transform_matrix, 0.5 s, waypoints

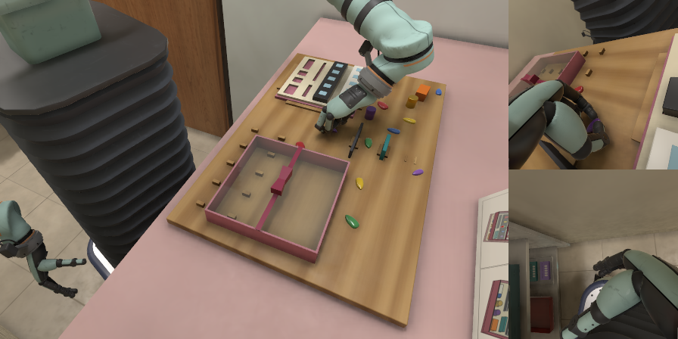R 136 -236 551, 67 57 -47, -5 -60 -80, 81, tips 13 -10 103, 18 89 104, 3 90 105. L 426 295 817, -18 7 -98, 29 96 1, 2, tips 16 -28 91, 15 -47 92, 6 -38 52. Base. Camera 661 -176 1255, -47 48 -74, 74 68 -2
right matrix: 0.739 -0.051 0.671 0.136 -0.561 -0.598 0.572 -0.236 0.372 -0.800 -0.471 0.551; gripper: 0.081; thumb: 0.013 -0.010 0.103; index: 0.018 0.089 0.104; middle: 0.003 0.090 0.105
left matrix: -0.940 0.293 -0.178 0.426 0.284 0.956 0.070 0.295 0.191 0.015 -0.982 0.817; gripper: 0.002; thumb: 0.016 -0.028 0.091; index: 0.015 -0.047 0.092; middle: 0.006 -0.038 0.052
base: 0.000 0.000 0.000

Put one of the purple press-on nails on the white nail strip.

left matrix: -0.939 0.293 -0.178 0.422 0.285 0.956 0.070 0.308 0.191 0.015 -0.981 0.817; gripper: 0.000; thumb: 0.016 -0.035 0.087; index: 0.016 -0.041 0.089
